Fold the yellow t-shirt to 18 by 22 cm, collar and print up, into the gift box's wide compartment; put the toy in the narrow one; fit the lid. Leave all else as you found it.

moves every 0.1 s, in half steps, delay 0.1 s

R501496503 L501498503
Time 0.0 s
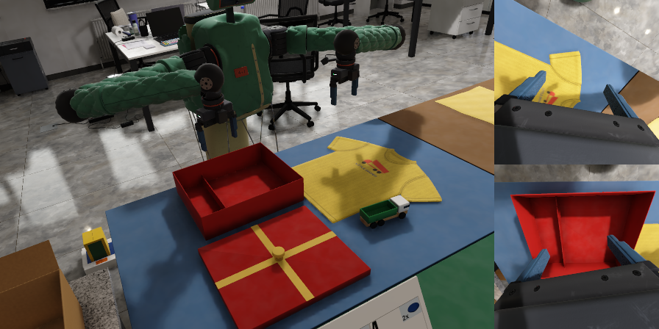C533 R462643513500600500579500562110e340607542 L579646585500600500579500562110e653617684

R512496499500504500500 L507498495500496500500
R530496493500512500495 L515498483500492500495
R548498486500518500500 L523498473500486500500
R556498484500522500500 L528500467500484500494
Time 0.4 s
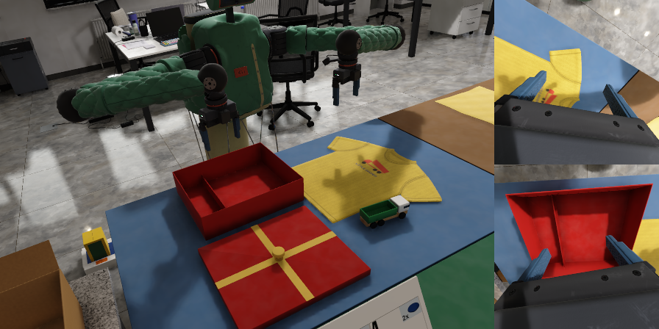C533 R467643511500600500583500556105e345605538 L582646581500600500575500566105e653617682

R557498485500522500500 L529500465498484499500
R557498485498524499494 L529498465498482499497
R560498484498526499500 L530498464500480500500
R564498481498528499496e569480461 L533500463500480500496
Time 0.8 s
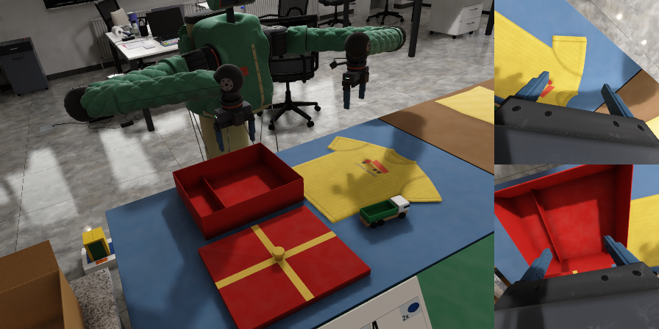C533 R478643508500600500590500543099e353603533 L587647574500600500567500574100e652617680

R568500481500528500500e574478462 L534502459498478499500
R568500481500530500497e575478464 L535502458498478499496
R569502479500532500500 L536504456498476499500
R569502479498532499495 L535504457500476500496
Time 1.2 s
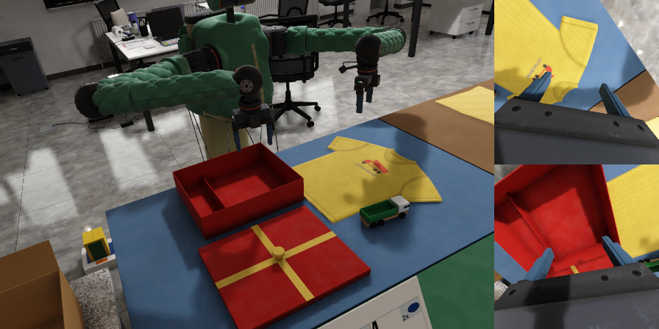C533 R492644503499600500597501523092e366598526 L594648565500600501555500583092e651617676

R571504480498534499500 L534506457500474500500
R569504479498534499496 L534506457498474499496
R567506478500536500500 L536508456498474499500
R566506480500536500496e575492476 L535508457498474499495
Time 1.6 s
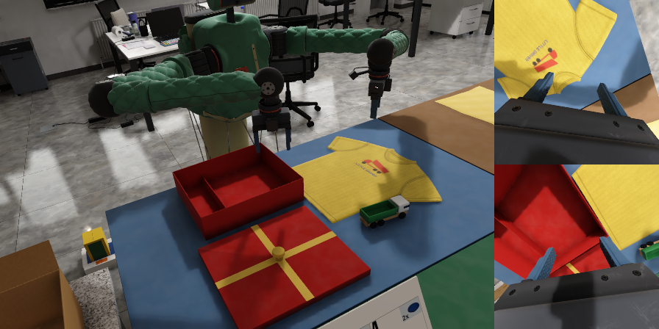C533 R506646498499600500600501498083e380596521 L602650555500600501538499592084e649617671

R564508481498536499500e574490479 L533510458498472499500
R561508482498538499495e573492481 L533510458498470499496
R558508483498538499500 L530512459498472499500
R557510482498538499496 L530512459498472499495
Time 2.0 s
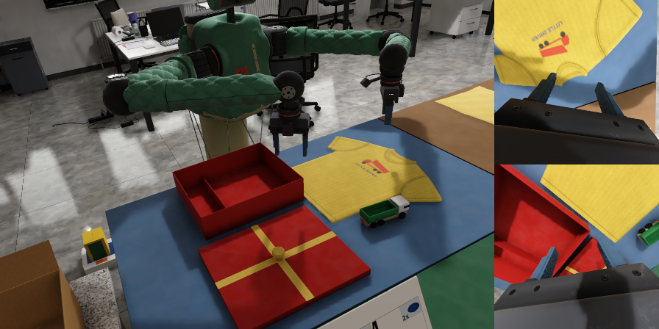C533 R520648493499600500596501471074e393594517 L609652546500600500519500598075e647618666

R551512484500538500500 L528514463500472500500
R548514484500540500495 L527514465500470500496
R542514484498538499500 L526514466498470499500
R539512486498538499496 L524516467498472499495
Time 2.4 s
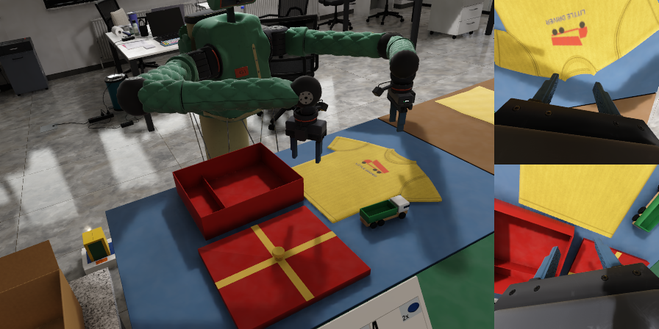C533 R530651489499600501584501446065e404593514 L615656537500600501498499600066e644619660

R535512489498538499500e551506493 L520516470498472499500
R529514488500538500500e550502494 L519516472498472499500
R524516488500532500500 L518516473498476499500
R522518489498524499496 L515518476500482500496
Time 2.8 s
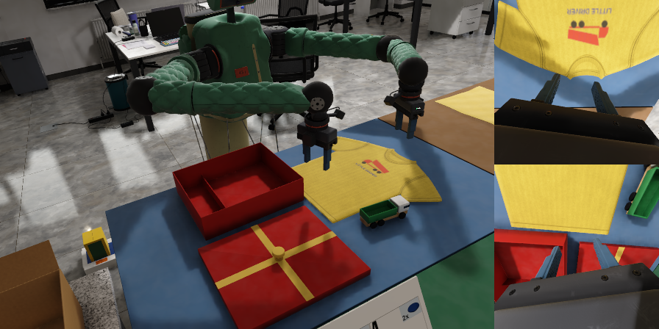C533 R537656485499600501565501424061e413593513 L619661530500600500476500597061e641621654

R521524490498518499500 L514520478500486500500
R517528493500514500500 L514524478498490499500
R516534495500512500500 L513530480498492499500
R515538492498510499497 L511532483500492500497
